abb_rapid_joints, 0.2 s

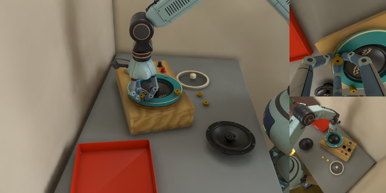R joints -16 39 84 -1 53 131, 551 160 132, 0 0 -100, -40 -92 0, 20, tips 0 -19 146, 16 10 147, -15 8 146. Torso joints 318. Base. Camera 318 918 688, 23 -78 -58, -96 -28 1
MoveAbsJ [-16.1,39.1,84.2,-1.5,52.7,130.5], vmax, fine, tool0;
g_MoveTo 20.4;
Set_thumb [0.0,-18.8,146.3];
Set_index [15.8,9.9,146.6];
Set_middle [-15.2,7.9,146.2];
Set_torso [317.8];
Set_base [0.0,0.0,0.0];

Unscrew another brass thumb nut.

MoveAbsJ [-16.1,39.0,84.3,-1.6,52.6,101.1], vmax, fine, tool0;
g_MoveTo 3.2;
Set_thumb [0.0,-5.8,140.3];
Set_index [-1.2,-0.1,136.6];
Set_middle [0.8,-1.1,137.2];
